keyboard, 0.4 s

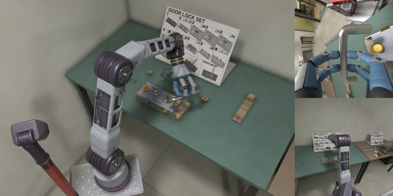R 79 991 806, 20 68 -71, -37 72 59, 13, tips 19 -15 130, 18 14 130, -18 14 130, -18 -15 130. Base. Camera 1143, -8 77 63, 100 10 0

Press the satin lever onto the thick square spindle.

> a16 r18 w58 k13 q14 l11 x13
